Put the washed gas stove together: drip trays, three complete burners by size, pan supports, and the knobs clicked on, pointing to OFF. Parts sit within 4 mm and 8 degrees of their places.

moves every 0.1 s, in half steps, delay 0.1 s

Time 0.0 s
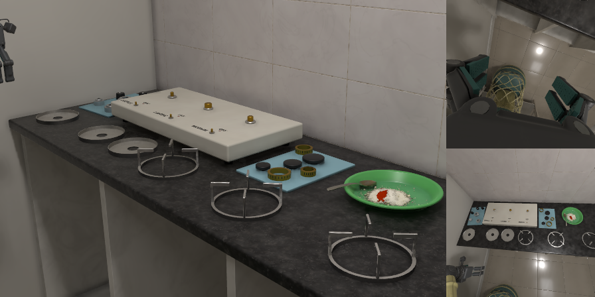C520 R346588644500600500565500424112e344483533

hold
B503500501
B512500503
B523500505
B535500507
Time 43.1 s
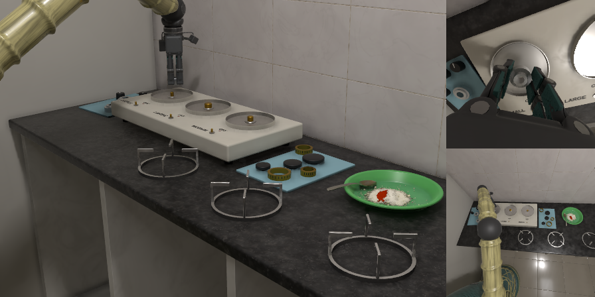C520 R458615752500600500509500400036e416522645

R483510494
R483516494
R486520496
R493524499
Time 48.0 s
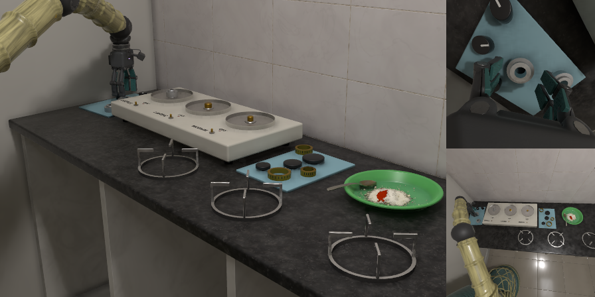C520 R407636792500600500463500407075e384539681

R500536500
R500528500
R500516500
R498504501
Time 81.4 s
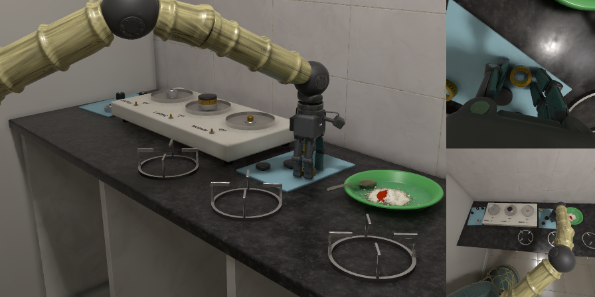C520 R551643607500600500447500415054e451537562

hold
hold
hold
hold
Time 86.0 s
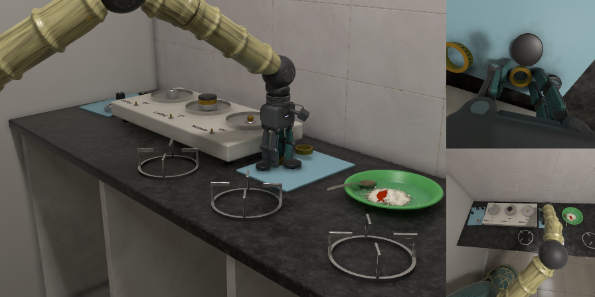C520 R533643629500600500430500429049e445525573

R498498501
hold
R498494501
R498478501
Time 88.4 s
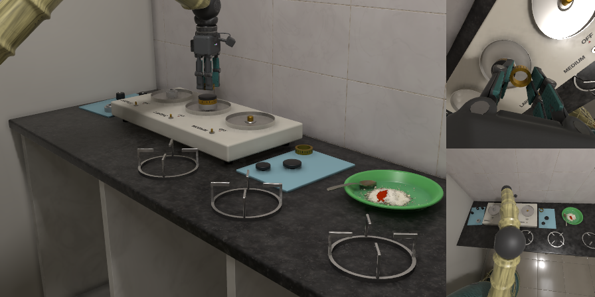C520 R485608704500600499460500408037e422505610

R440504589501488502500
R440508589503488501500
R439514592502486499500
R440518589500488500500e480524566
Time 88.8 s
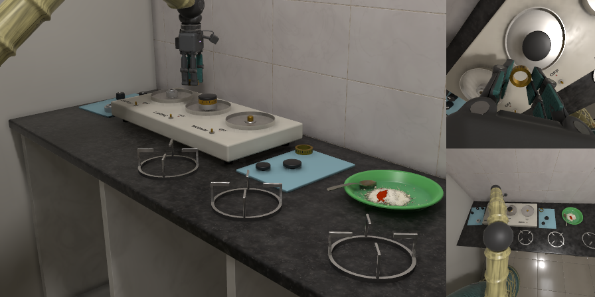C520 R474609721500600500468500405037e418508624

R440524589500488500500e484530564
R444524587502488499500
R444522584502488499500
R454516565500490500500
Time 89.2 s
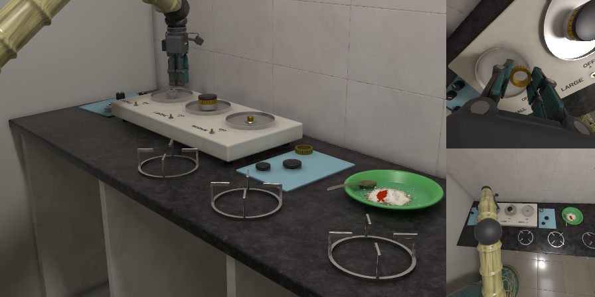C520 R460614743500600500478500403037e414513638

R467512544501494502500
R487506521
R497500506
hold
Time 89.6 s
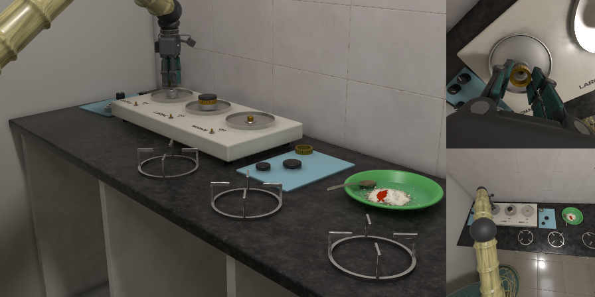C520 R454616751499600500481500402037e411518647

R499498498
hold
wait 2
R502498499
hold
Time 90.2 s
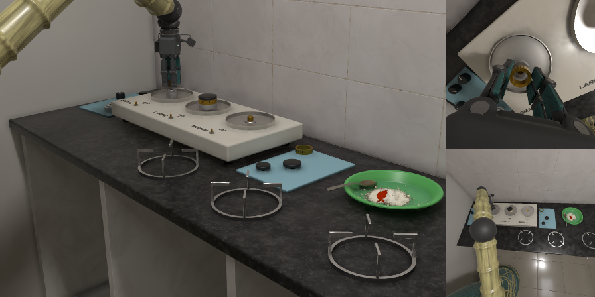C520 R454616751499600500481500402037e411518647

hold
hold
R498510504485498502500
R497518506472498504500
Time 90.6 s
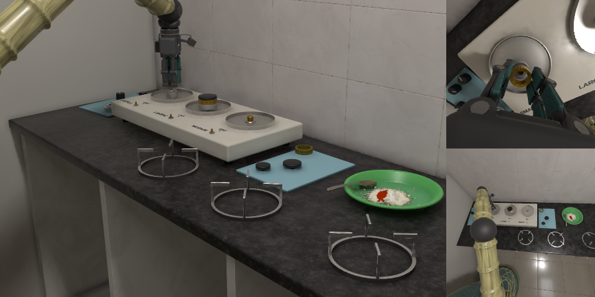C520 R455616751499600499481499402037e411518647

R498524508479500503500
R499516503
R500506491506500499500
R497504490514500497500e512476468
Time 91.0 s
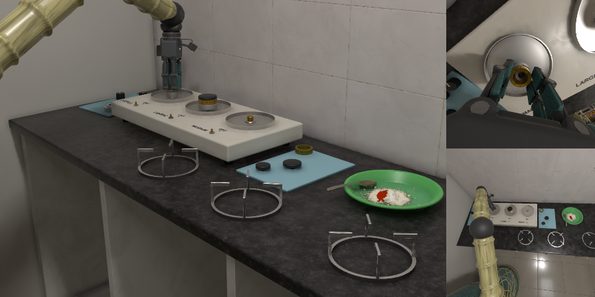C520 R455620751498599487482487402037e409525655

R497506495519500496500
R498506497517500497500
R499502498511500499500
hold
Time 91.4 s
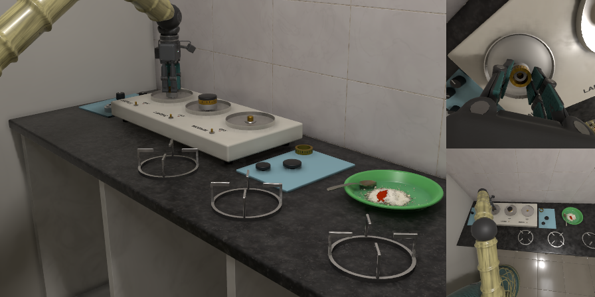C520 R454622750500600499482499402037e411520648

hold
hold
R497500499500500500514
hold
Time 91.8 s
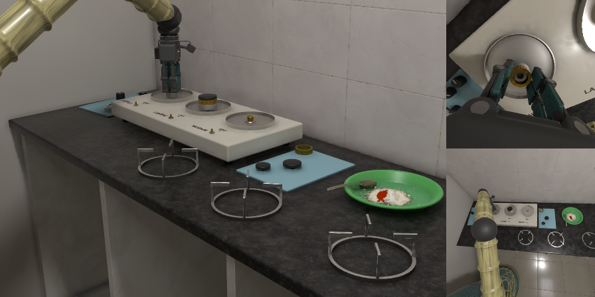C520 R454622750500600500482500402037e412519647

hold
R500500500
R500496500
R500480500
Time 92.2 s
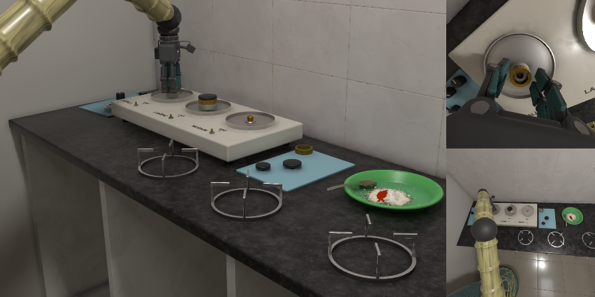C520 R454622750500600500482500402052e412519647

R492460502500500500512
R461452513
R426458524
R403482532e458476515
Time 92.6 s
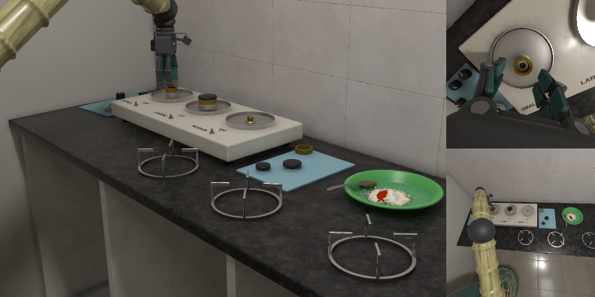C520 R449614752500600500482500402064e409516647

R395506534500498500500
R397524533
R395528534
R392528533500498500500e455498535
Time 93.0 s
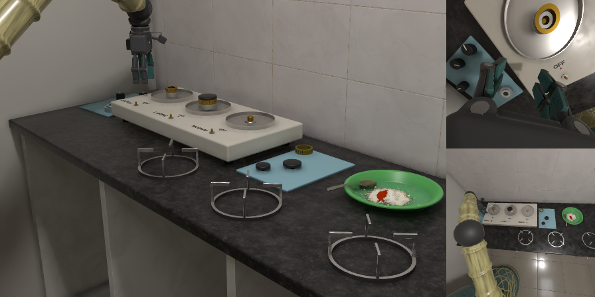C520 R427616759500600500483500402064e399512651

R396532531e457502534
R407548530e462512538
R418562526
R437558519
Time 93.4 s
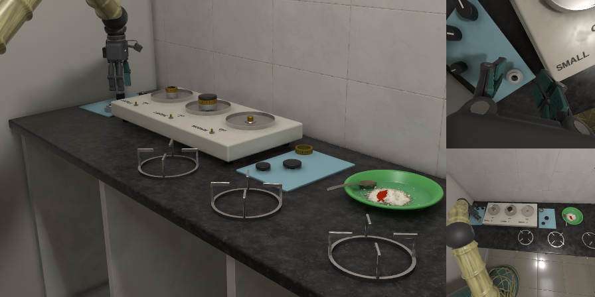C520 R406624766501600500483500401064e389512659

R461542513
R482518505
hold
hold
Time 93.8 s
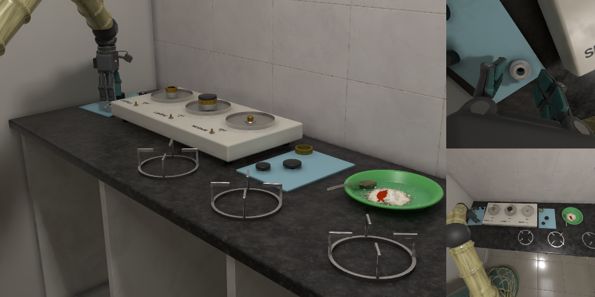C520 R398632769500600500484500401064e385516665

R500500500
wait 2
R498510501
R497522499
R497534499
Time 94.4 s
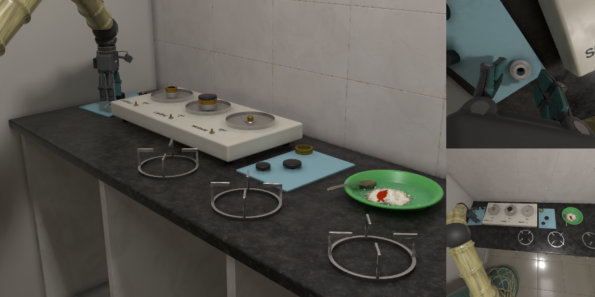C520 R398633769500600500484500401064e385516665

R500540500
R500538500
R498528501
R497514499
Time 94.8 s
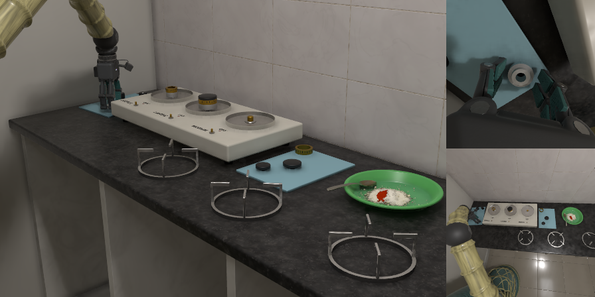C520 R398641769500600500484500401064e385519668

hold
hold
hold
R500500500500498500476
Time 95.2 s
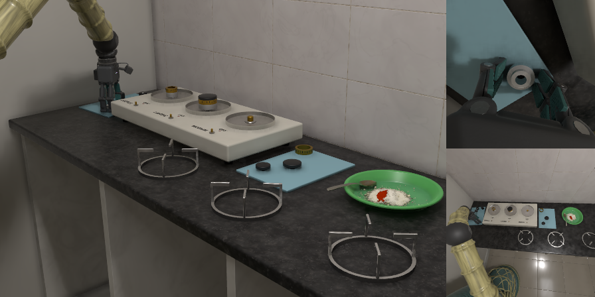C520 R398643769500600500484500401064e385520668

hold
hold
hold
R500496500
R500480500e505494493
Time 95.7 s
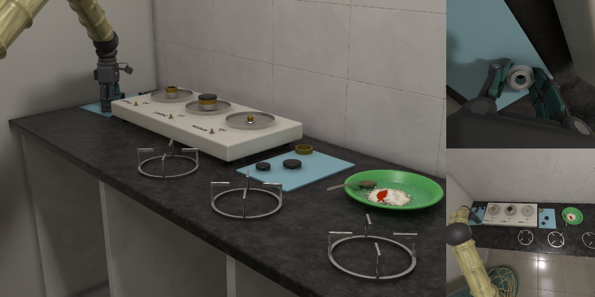C520 R398643769500600500484500401047e385520668

R503458498500500500504e505482484
R515432487e507466471
R530412476e512456456
R546412464
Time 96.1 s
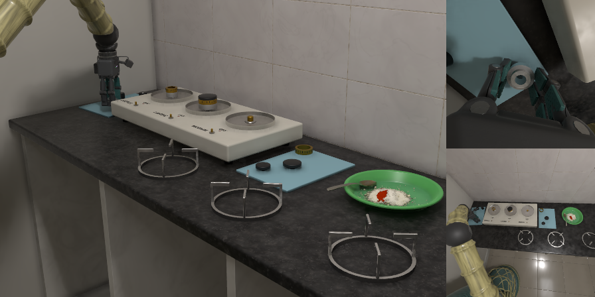C520 R399634768500600500484500401047e386516665

R559424455
R572446445
R580464438e544476443
R584476436e547482446
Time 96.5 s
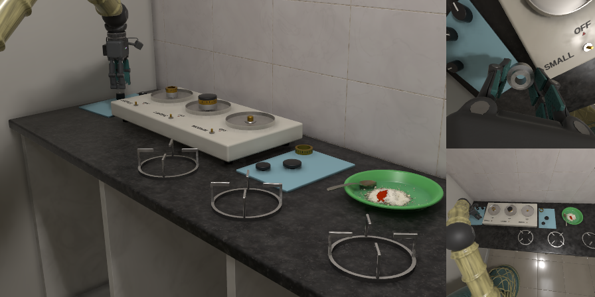C520 R411618758500600501484501401047e391507653

R584478436e545484445
R582478437e541488447
R584476436e540490445
R584480436e538492446
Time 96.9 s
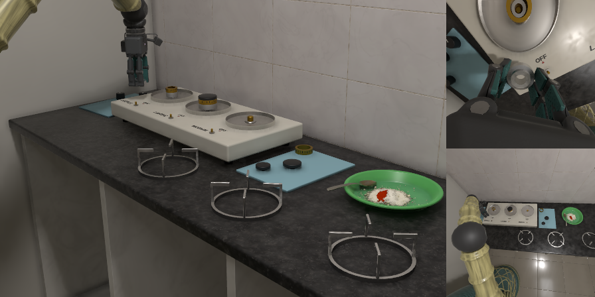C520 R430614745500600500485500401047e401503640

R584484434e539494448
R585488436e539498448
R585490436e539502450
R585494436e539504450
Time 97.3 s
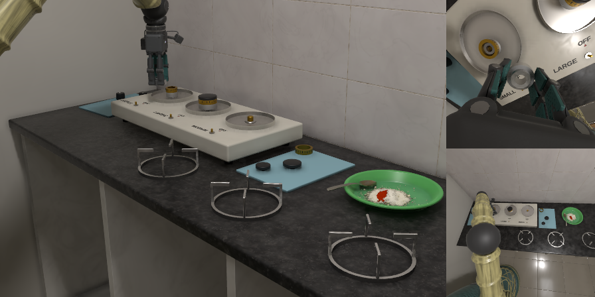C520 R448610730500600500485500401047e410502628

R585494436e537506451
R584494434e535508452
R583494435e535510452
R585494436e536512454
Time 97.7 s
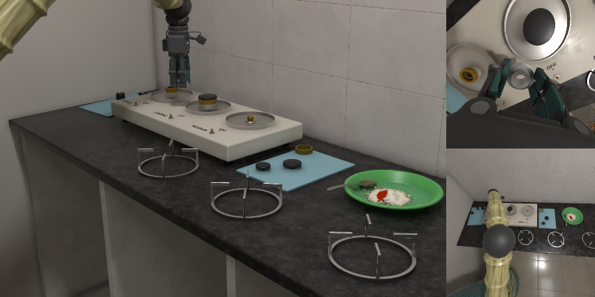C520 R466609716500600500484500401047e418503617

R585494436
R587498435
R584500434
R584508436e536526461
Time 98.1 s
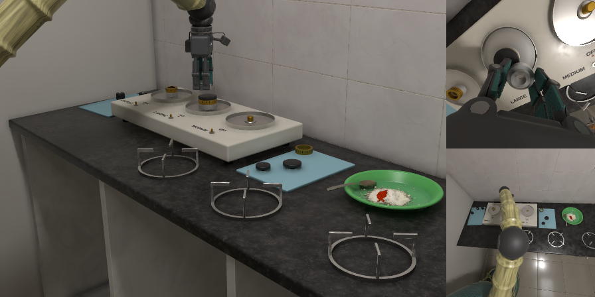C520 R483608703500600500484500401047e425506607

R585514436e538530462
R585518436e536532466
R584518436e533532470
R582520437e534534471
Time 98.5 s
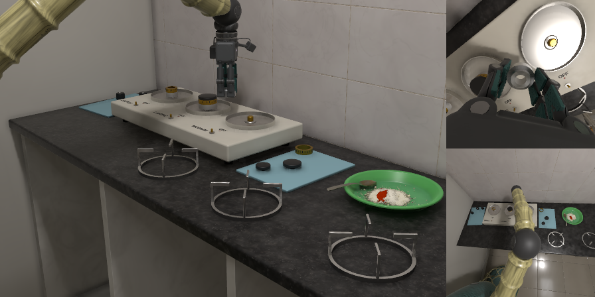C520 R503611687500600500484500401047e433512599

R578520439e532534475
R560516452
R541510467
R520500486
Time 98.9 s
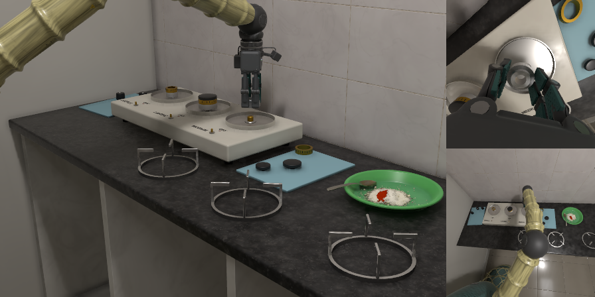C520 R520616674499600500484500401047e440520593

hold
hold
hold
hold
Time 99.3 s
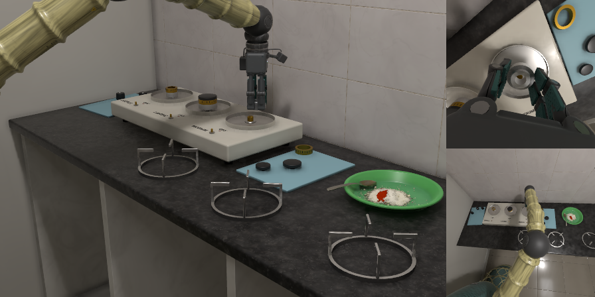C520 R522616672500600500484500401047e440521593

hold
R497498502
hold
R497498502
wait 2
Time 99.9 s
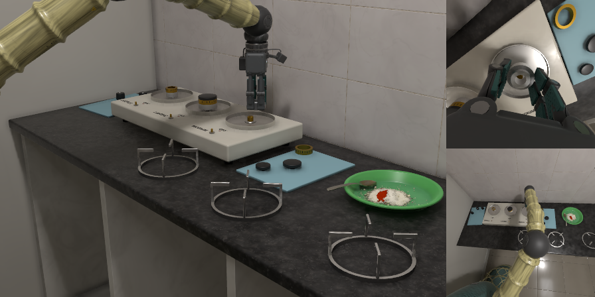C520 R522616673500600500484500401047e440521593

hold
R487500501
R475506500
R475512500
R482520501
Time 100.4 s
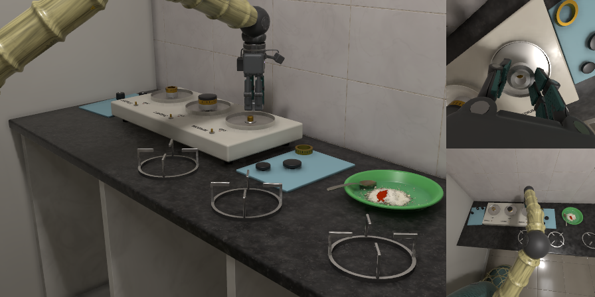C520 R520617673500600500484500401047e439519592

R491524500
R496522500
R498518501
R498516501
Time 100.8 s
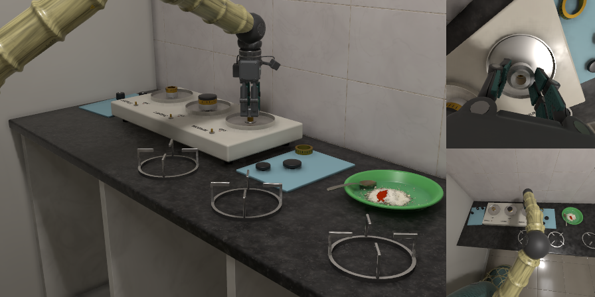C520 R517622673500600500484500401047e440520592

R498516501
R498514501
hold
hold
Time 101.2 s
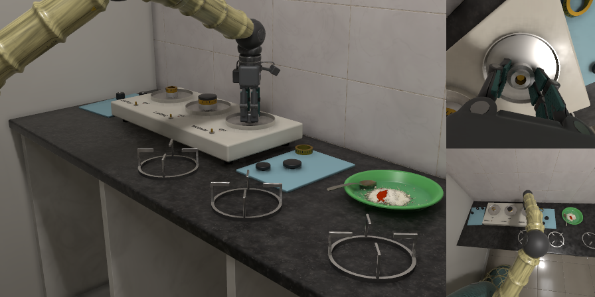C520 R517626673500600500484500401047e440521593

hold
R500500500500500500515
hold
hold
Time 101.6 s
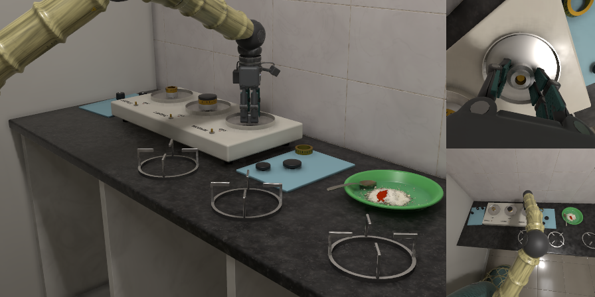C520 R518626673500600500484500401055e440521593

R497498499
R497496499
R498482501e500498491
R502464499
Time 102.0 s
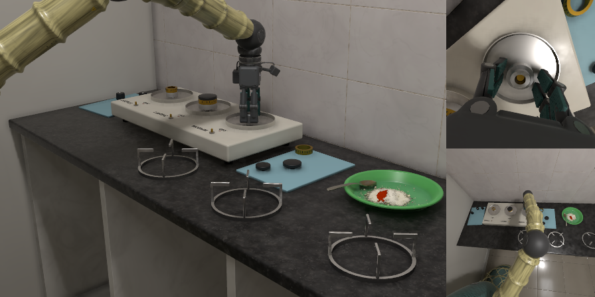C520 R517625673500600500484500401062e440521593

R518446487500504500503
R538438474500510500503
R561458461500514500500
R576488452500518500500e523532492
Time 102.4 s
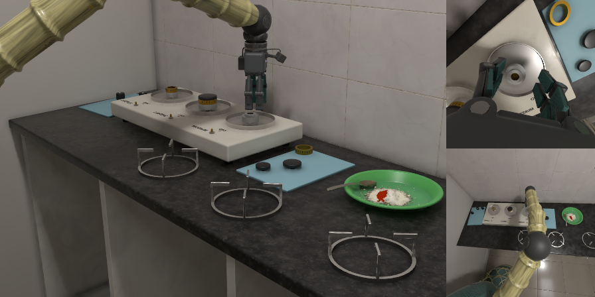C520 R523614669500600500480500402065e440519591

R582516446500518500500
R582530446500518500500
R579538448500518500500
R574544451499516498500
